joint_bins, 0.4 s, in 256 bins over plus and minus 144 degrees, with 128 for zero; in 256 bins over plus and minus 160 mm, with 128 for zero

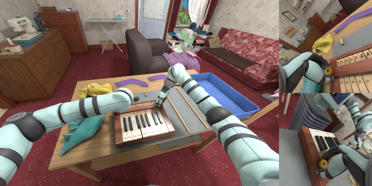R joints 59 43 -23 67 144 -139 -39, 535 -247 88, 0 0 -100, -50 86 0, 32, tips 13 17 104, 20 62 106, 6 62 105. L joints 81 26 -68 96 91 -138 161, 526 24 91, 0 0 -100, -85 -53 0, 24, tips 13 -21 105, 20 -58 105, 6 -57 105. Torso joints 202. Base. Head -12 33. Camera 174 -20 547, 70 -17 -69, -20 -98 4

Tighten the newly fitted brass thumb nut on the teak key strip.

128 128 128 128 128 128 128 102 128 128 128 128 128 128 128 128 128 124 131 131 132 118 137 110 24 129 118 125 127 133 127 128 133 126 128 128 128 128 128 128
